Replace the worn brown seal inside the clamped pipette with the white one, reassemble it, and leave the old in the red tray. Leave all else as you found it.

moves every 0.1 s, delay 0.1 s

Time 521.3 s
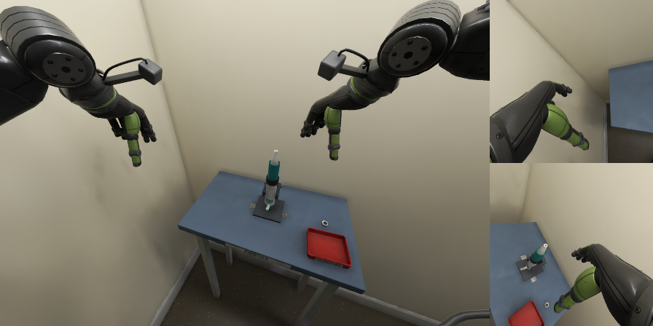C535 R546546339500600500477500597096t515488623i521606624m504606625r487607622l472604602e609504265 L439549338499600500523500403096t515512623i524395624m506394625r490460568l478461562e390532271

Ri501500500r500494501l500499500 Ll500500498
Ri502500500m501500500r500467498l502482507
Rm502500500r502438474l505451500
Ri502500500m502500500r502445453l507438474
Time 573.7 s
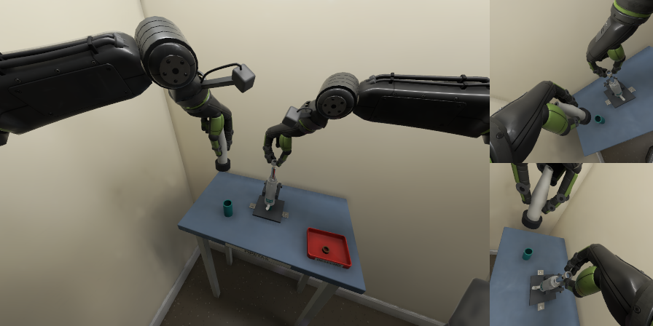C535 R523566349496600501439497579011t515533624i524559625m506559625r490542556l478542551e606519291 L486550340500600500471500404016t516470624i524439626m507438625r490457556l478458550e413519281

R500507498
R499506499
R499506499
R499506499
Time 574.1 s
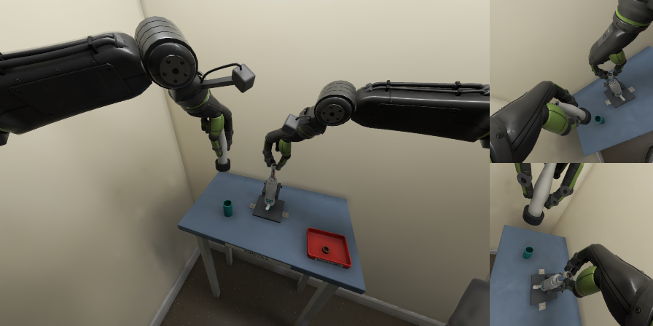C535 R523569349496600501439497579011t515533624i524559625m506558625r490542556l478542551e606520291 L486550340500600500471500404016t517470624i524438626m507439625r490457556l478458550e413519281

R499505499
hold
R500503498 Lt503474490i497517493m499510496
hold
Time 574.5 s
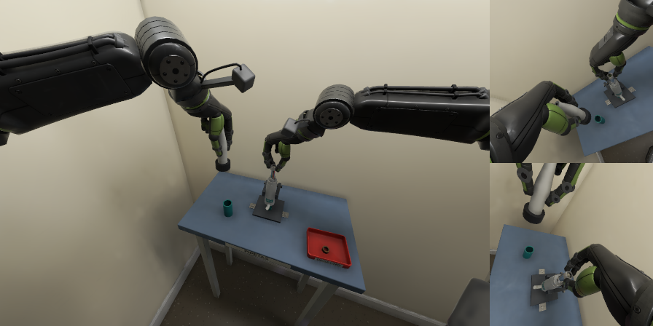C535 R523570349495600501439497579011t515533624i524559625m506558625r490542556l478542551e606521292 L486550340500600500471500404016t517470624i524438626m507439625r490457556l478458550e413519281

hold
hold
R499506498
R499510498t502516495i498491497m499493498r500501500
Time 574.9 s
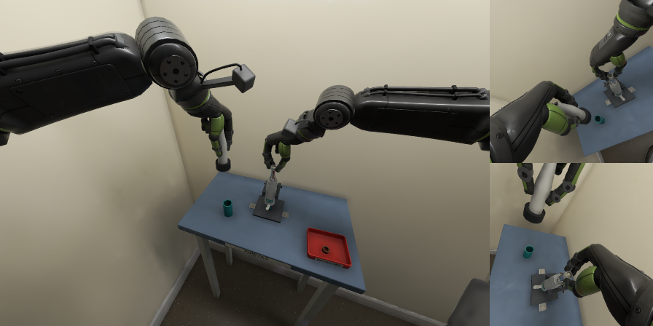C535 R523570349495600501439496579011t515533624i524559625m506558625r490542556l478542551e607521291 L486550340500600500471500404016t516470624i523439626m507438625r490457556l478458550e413519281

R500513499t503518494i498490496m499493497
R500513499
R500513498
R500511498
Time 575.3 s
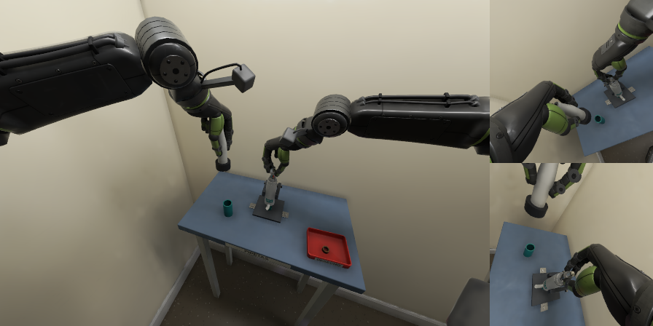C535 R523575349495600501439496579010t515533624i524558625m505557624r490543556l478542551e607522292 L486550341500600500471500404016t516470624i523439626m507438625r490457556l478458550e413519281

R499510498
R499509498
hold
hold
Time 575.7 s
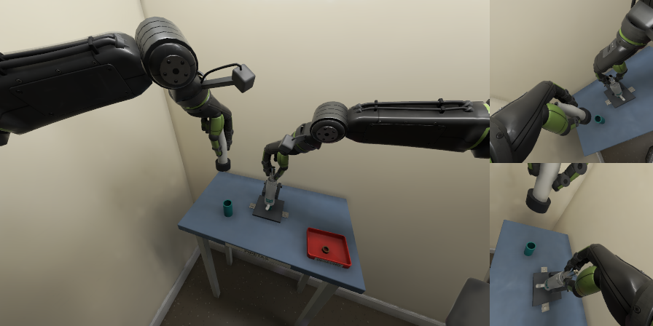C535 R523578349495600501439496579009t515533624i524558625m505557624r490543556l478542551e607523293 L486550341500600500471500404016t516470624i523439626m507438625r490457556l478458550e413519281

hold
R500502499499499500500t501509497i499495498m500497499
R500500499t500501500i500500501m500499500
R500500499t500498500i500502500m500502500 Lt503474490i498516494
R499498499t500496500i500504500m500504500
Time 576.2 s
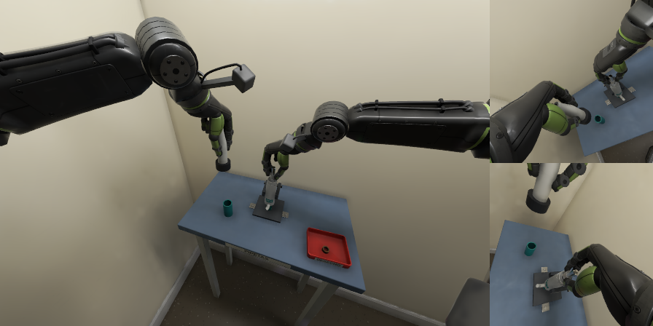C535 R523577349495600500438497578011t515533624i524559625m505558624r490543556l478542551e607523293 L486550341500600500471500404016t516470624i523439626m507438625r490457556l478458550e413519281

R499493498t500490500i500511499m500512500r500499502l500499501
R499486498t500489500i500512500m500513501r500499504l501497503
R499478498t500494500i500508500m501509501l500499504
R500472499i500502500r500499506l501499503e499495497
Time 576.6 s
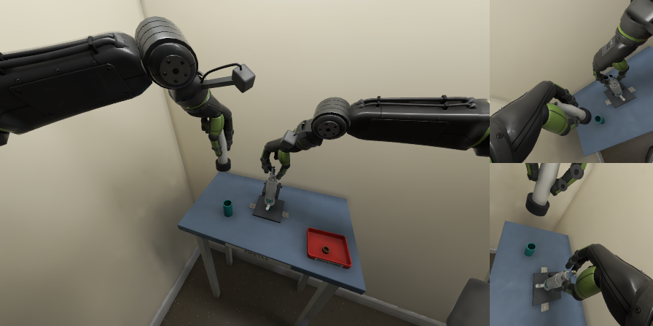C535 R523575349495600500438497578030t515524624i524569625m505568625r490542558l478540552e607522292 L486550340500600500471500404016t515470624i524439626m507438625r490457556l478458550e413519281

R505471498l500501504e502497495
R512474496500501499500r500499505l501499504e507500492 L500499499
R525485493r500500502l501499504 L506499500
R537496490500500499500r500500502 L514500502
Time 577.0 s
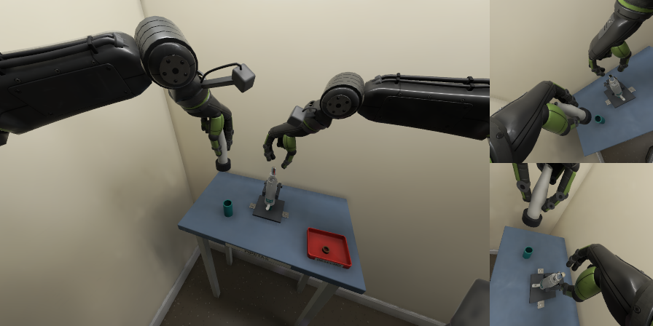C535 R526564348496600500438497579034t515522624i524571625m506571625r490541564l478540557e608521289 L486550340500600500471500404016t515470624i524439626m507438625r490457556l478458550e413519281

R545502488 L528501506
R546503488500500498500 L540502509
R545504488 L547503511
R544503488500500498500 L548503512e549498512
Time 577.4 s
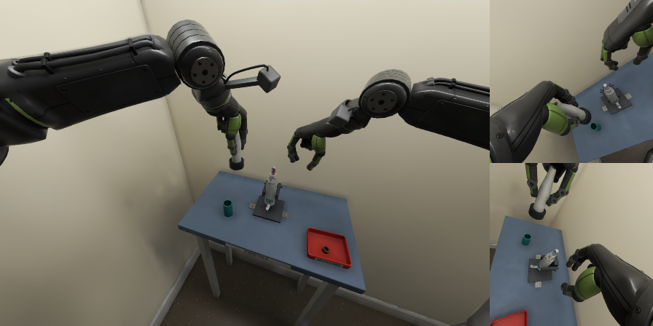C535 R544564344497600501438498579034t515522624i524571625m506571625r490541566l479539559e620531280 L498551343500600500471500404016t515470624i524439626m507438625r490457556l478458550e423518286

R540503488499499498500 L546502511e549499508
R534503489 L541502509e545502506
R525501492 L527506506
R515500495500500498500 L513508502
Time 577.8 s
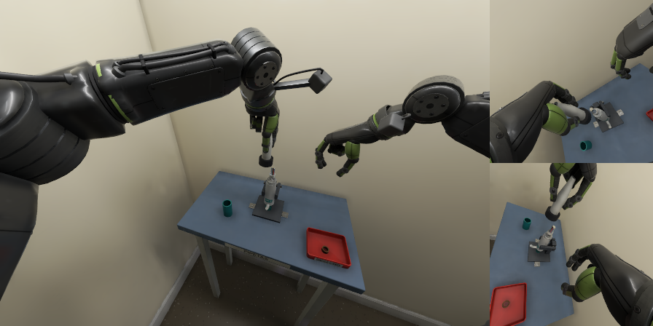C535 R562566339498600500438499578034t515522624i524571625m506571625r490541566l479539559e627546271 L518552349499600500471500404016t515470624i524439626m507438625r490457556l478458550e443518290

R505499498 L503506500
hold
R499498499
Lt505474490i497516494m499511495
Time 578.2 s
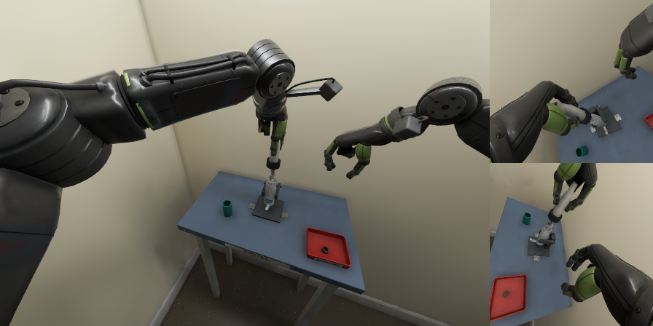C535 R566566338500600500438500578034t515522624i524571625m506571625r490541566l479539559e628549270 L521555350500600500471500404016t515470624i524439626m507438625r490457556l478458550e447520290

hold
hold
L499498498
hold
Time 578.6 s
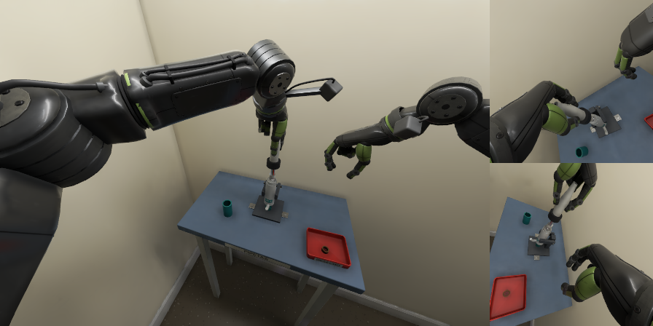C535 R566566338500600500438500578034t515522624i524571625m506571625r490541566l479539559e628549270 L521555350500600500471500404016t515470624i525439626m506438625r490457556l478458550e447520290

L499498498
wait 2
L499505499
L499512500501500499500
L499518500
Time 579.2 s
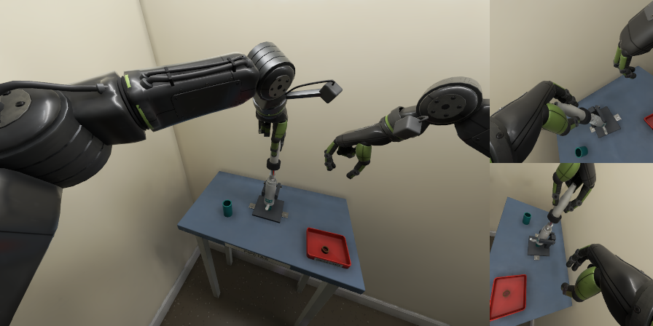C535 R566566338500600500438500578034t515522624i524571625m506571625r490541566l479539559e628549270 L522557349500600501471500404016t515470624i525439626m506438625r490457556l478458550e446520291

L499520499500500499500
L499517498
L499512498
L499510498t506474490i496517493
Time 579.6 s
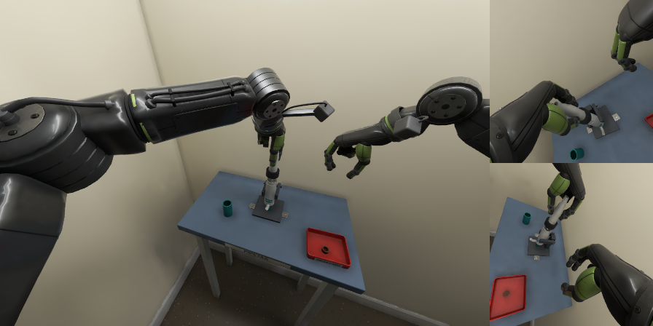C535 R566566338500600500438500578034t515522624i524571625m506571625r490541566l479539559e628549270 L522565350501600501471501404016t515470624i525439626m506438625r490457556l478458550e444524292

L499510499
L499511499
L499512498e501502501
L499512498
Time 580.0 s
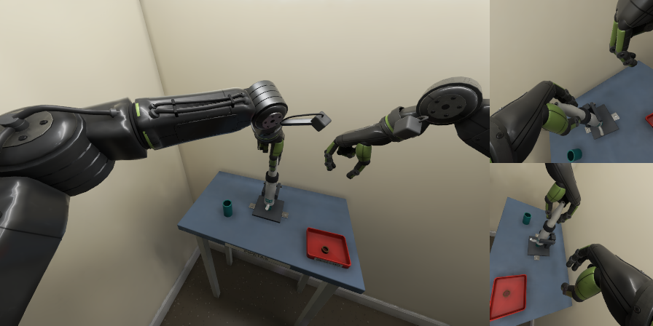C535 R566566338500600500438500578034t515522624i524571625m506571625r490541566l479539559e628549270 L522569350501600501471501404016t516470624i524439626m506439625r490457556l478458550e443526293

L499510499
L499507499
hold
hold
hold
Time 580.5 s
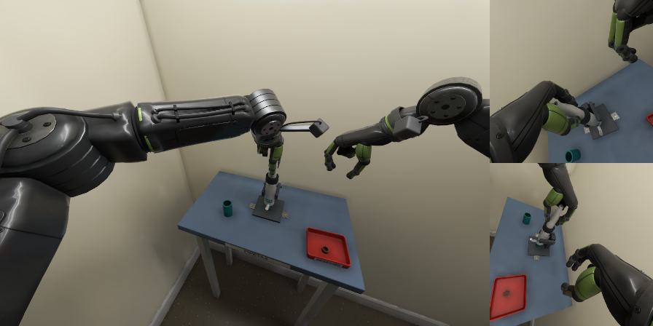C535 R566566338500600500438500578034t515522624i524571625m506571625r490541566l479539559e628549270 L522572350501600502471502404016t516470624i523439626m506439625r490457556l478458550e443526294

Rt500492500i500508500m500508500 L499502498t502487496i499509497m500505498
L499501499t500499500i500500501m500501500
L499500499t500502500i500498500m500498500
R499499499 L499499499t500504500i499496500m500496500
Lt500509500i500488499m500489500r500501502l500501501
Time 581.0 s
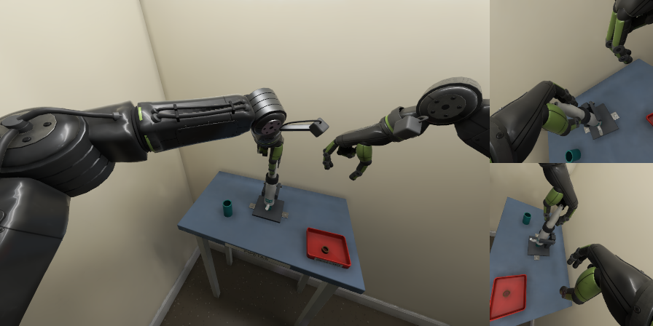C535 R566566338500600500438500578049t515515624i524579625m506579625r490541566l479539559e628549270 L521572350501600501471501404020t516472624i524436626m506437625r490457556l478458550e443526294

R498499499500500501500 L499498499t499518500i500481499m500480500r500503503l500502505
R495500502499501502500 L499493499t499513500i500486499m500485500r500502506l500501504
R490503506497501504500 L499485499t499507500m500493500r500501504l501502504
R480507511494502508500 L499474499r500500503l501501504
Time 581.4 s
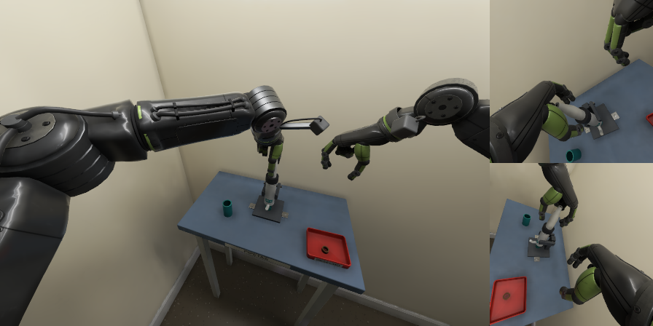C535 R565567339498600499438500579050t515514624i524579625m506579625r490541566l479539559e628548270 L521570350501600501471501404053t515487624i524419625m506419625r490460560l478460555e443526293

R472510516492502511500 L499466498t500499500i500501500r500500502l501501504
R467512520491502513500 L499460498r500500502
R465513521491503514500e487486522 L497460498r500500502e509483491
R465514522490504515500 L484467495r500500502l500500501
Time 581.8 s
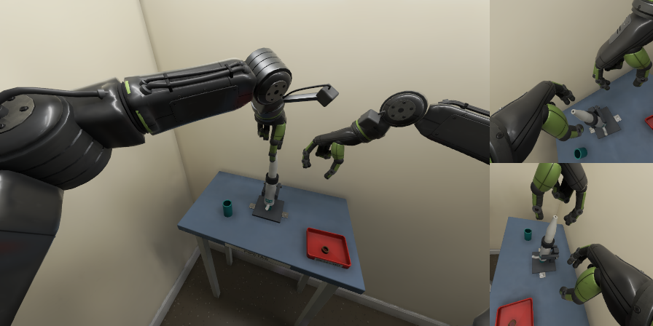C535 R552571347481597486441500581050t515514624i524579625m506579625r490541566l479539560e624540276 L521555350501600501471501404051t515487624i523420625m506420625r490460563l479461559e445522291

R466514521490503514500 L470477491r500500502
R465512518492500513500 L458487488
R467510512494497510500 L453494487
R472508504496491506500 L452497486499500501500e457498488
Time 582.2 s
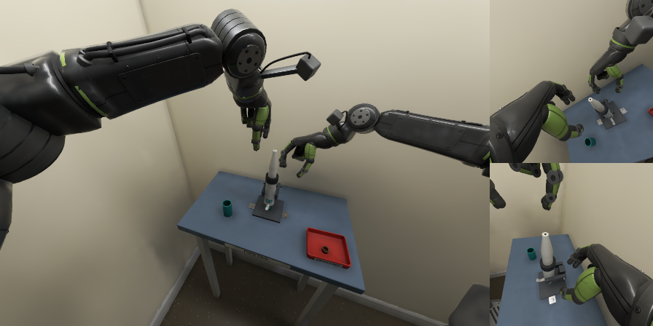C535 R536577355462589473442500581050t515514624i524579625m506579625r490541566l479539560e616536288 L508547346501600501471501404051t515487624i523420625m506420625r490460565l479461559e436517288

R477505496498486503500 L453497486
R482503492500483501500 L456497486
R485502491501482500500 L461498488
R487501491500482500500 L471498492
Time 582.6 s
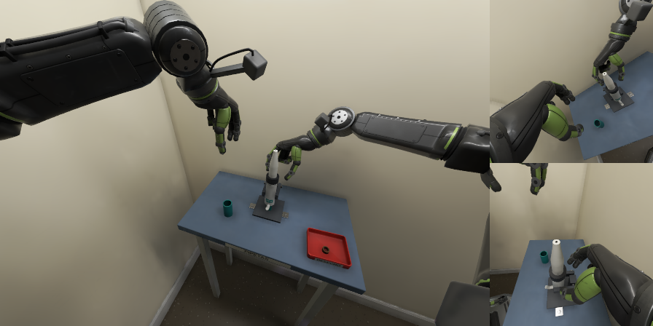C535 R528580354466587463426500567050t515514624i524579625m506579625r490541566l479539560e610536296 L488546341500600501471501404051t515487624i523420625m506420625r490460566l479461559e417517282

R488501491500483500500 L481499495
R491501492500486500500 L491499496
R494501493500489500500
R497500495500494500500
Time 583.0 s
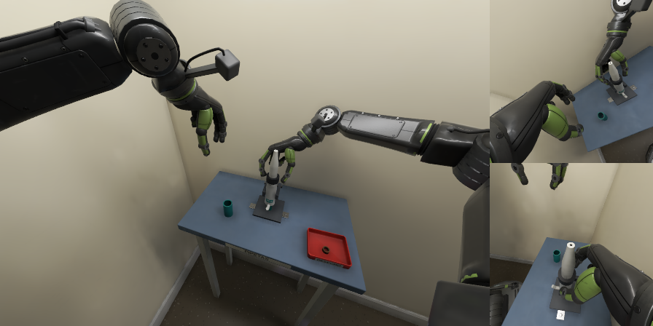C535 R524581350476587456412500548050t515514624i524579625m506579625r490541566l479539560e605536302 L481546339500600500471500404051t515487624i523420625m506420625r490460566l479461559e410519279

R499498497500498500500
hold
R499499499
Rt500506500i500495500m500495500
R499500499
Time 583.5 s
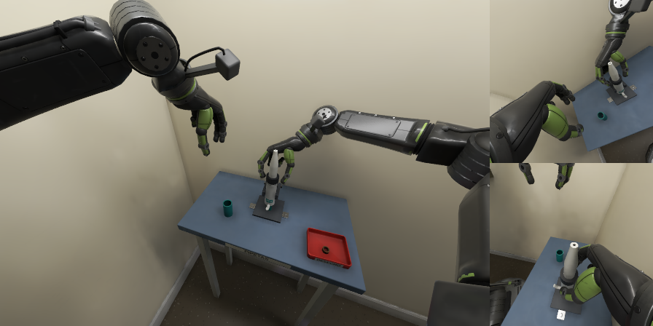C535 R523581349477587455411500545050t515514624i524579625m506579625r490541566l479539560e603537303 L481546339500600500471500404051t515487624i523420625m506420625r490460566l479461559e410519279

R500500499500501500500i500495500m500495500
Rt500504500i500496500m500495500
R500499499500501500500i500496500m500495500
Rt500503500i500496500m500495500
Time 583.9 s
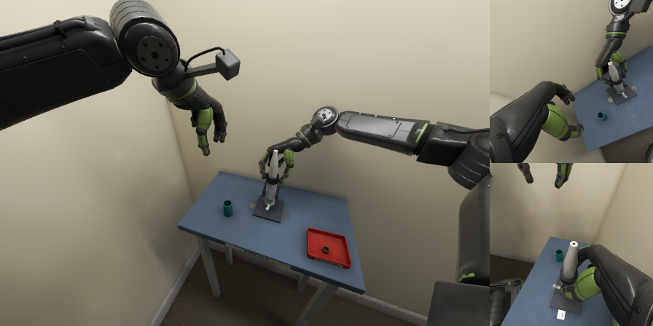C535 R523581350477587456411499546037t515521624i524573625m506573625r490541566l479539560e603537303 L481546339500600500471500404051t515487624i523420625m506420625r490460566l479461559e410519279

R499499498500501500500t500499500i499500500m500499499
Rt501510498i499496499m500495498r500500499l500501499
R500499498500502499500t502521495i499491498m500490496r500500497l500500498
R500499498500508500500t502528492i499487497m499486495l501500497
